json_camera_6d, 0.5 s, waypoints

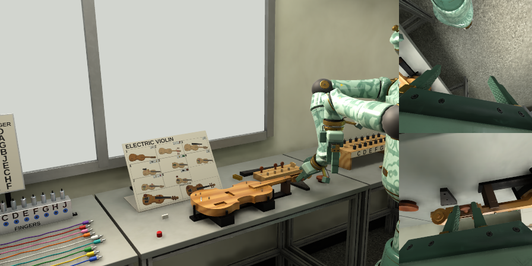R 458 204 1723, -34 59 74, -84 17 -52, 27. L 446 104 1291, 3 97 23, -19 23 -95, 110. Base. Camera 684, -3 -97 -23
{"right": {"position": [0.458, 0.204, 1.723], "rotation": [0.429, 0.793, -0.433, -0.838, 0.171, -0.518], "gripper": 0.027}, "left": {"position": [0.446, 0.104, 1.291], "rotation": [0.982, 0.011, -0.188, -0.185, 0.234, -0.954], "gripper": 0.110}, "base": [0.000, 0.000, 0.000]}

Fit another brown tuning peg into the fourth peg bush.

{"right": {"position": [0.464, 0.171, 1.712], "rotation": [0.297, 0.810, -0.506, -0.895, 0.051, -0.444], "gripper": 0.027}, "left": {"position": [0.446, 0.104, 1.291], "rotation": [0.982, 0.012, -0.188, -0.185, 0.234, -0.954], "gripper": 0.110}, "base": [0.000, 0.000, 0.000]}
